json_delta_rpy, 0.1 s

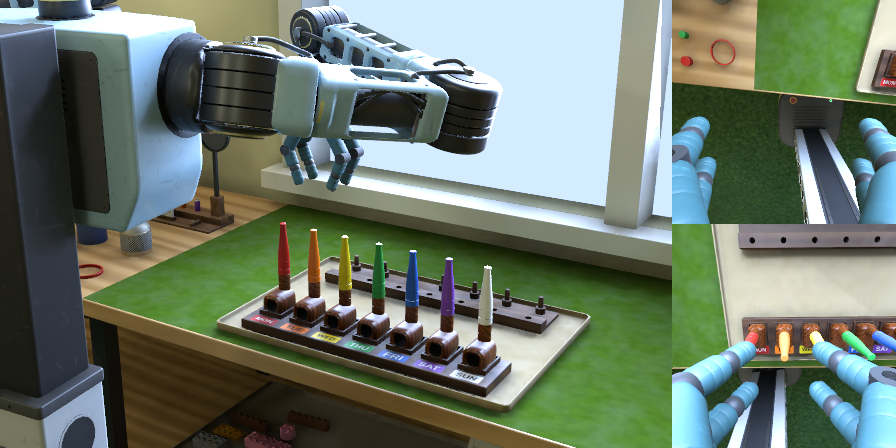R 412 -151 1025, 0 0 -100, -10 -100 0, 43, tips 19 -29 131, 19 30 131, -19 29 131, -19 -30 131. L 323 182 1087, 0 0 -100, 0 -100 0, 112, tips 19 66 131, 19 -66 131, -19 -66 131, -19 66 131. Base. Camera -828 -816 1439, 84 43 -33, 46 -89 -1

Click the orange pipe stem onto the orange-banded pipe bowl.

{"right": {"position": {"x": 2.2, "y": -0.3, "z": 0.1}}}
